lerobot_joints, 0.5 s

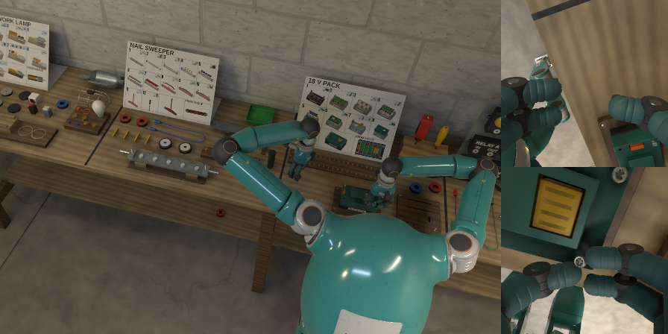R joints 111 44 -78 123 -85 85 -9, 345 -29 71, 2 -3 -100, 35 -94 3, 1, tips 0 -11 129, 12 9 131, -12 6 130. L joints 135 99 -100 132 -66 86 36, 343 282 173, 0 0 -100, 93 -37 0, 33, tips 0 26 129, 12 -24 131, -12 -24 131. Torso joints 438. Base. Camera -786 299 1485, 64 10 -76, 22 -97 6
{"right_j1.pos": 110.7, "right_j2.pos": 44.5, "right_j3.pos": -78.3, "right_j4.pos": 123.0, "right_j5.pos": -84.8, "right_j6.pos": 85.3, "right_j7.pos": -8.6, "right_grip.pos": 1, "right_thumb_x.pos": 0.0, "right_thumb_y.pos": -10.7, "right_thumb_z.pos": 129.2, "right_index_x.pos": 11.5, "right_index_y.pos": 8.9, "right_index_z.pos": 130.5, "right_middle_x.pos": -11.5, "right_middle_y.pos": 6.5, "right_middle_z.pos": 130.0, "left_j1.pos": 135.4, "left_j2.pos": 99.2, "left_j3.pos": -99.5, "left_j4.pos": 132.5, "left_j5.pos": -66.3, "left_j6.pos": 86.5, "left_j7.pos": 36.0, "left_grip.pos": 26, "left_thumb_x.pos": 0.0, "left_thumb_y.pos": 26.1, "left_thumb_z.pos": 129.2, "left_index_x.pos": 11.5, "left_index_y.pos": -24.0, "left_index_z.pos": 130.6, "left_middle_x.pos": -11.5, "left_middle_y.pos": -24.1, "left_middle_z.pos": 130.7, "t1.pos": 437.8, "forward.pos": 0.0, "left.pos": 0.0, "turn_left.pos": 0.0}

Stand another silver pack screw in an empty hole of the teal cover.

{"right_j1.pos": 108.3, "right_j2.pos": 48.7, "right_j3.pos": -76.6, "right_j4.pos": 128.0, "right_j5.pos": -89.2, "right_j6.pos": 80.7, "right_j7.pos": -8.1, "right_grip.pos": 0, "right_thumb_x.pos": 0.0, "right_thumb_y.pos": -9.3, "right_thumb_z.pos": 128.4, "right_index_x.pos": 11.5, "right_index_y.pos": 7.5, "right_index_z.pos": 129.9, "right_middle_x.pos": -11.5, "right_middle_y.pos": 6.3, "right_middle_z.pos": 129.9, "left_j1.pos": 135.4, "left_j2.pos": 99.1, "left_j3.pos": -99.5, "left_j4.pos": 132.5, "left_j5.pos": -66.3, "left_j6.pos": 86.5, "left_j7.pos": 36.1, "left_grip.pos": 27, "left_thumb_x.pos": 0.0, "left_thumb_y.pos": 26.0, "left_thumb_z.pos": 129.3, "left_index_x.pos": 11.5, "left_index_y.pos": -24.3, "left_index_z.pos": 130.7, "left_middle_x.pos": -11.5, "left_middle_y.pos": -24.3, "left_middle_z.pos": 130.7, "t1.pos": 437.8, "forward.pos": 0.0, "left.pos": 0.2, "turn_left.pos": 0.0}
